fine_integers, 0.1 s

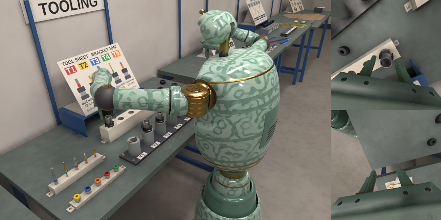R 371 -459 1068, 1 1 -100, 100 -4 1, 54. L 573 234 944, 1 -1 -100, 70 72 0, 54. Base. Camera -358 976 1602, 53 -69 -48, -80 -59 -4
37063,-45916,106840,22697,21700,152,5450,57347,23446,94374,11795,29022,-78,5404,0,0,0

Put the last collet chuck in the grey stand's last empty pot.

37060,-45932,106837,22698,21700,153,5450,57364,23436,92995,11804,28999,-62,5404,-5,0,1
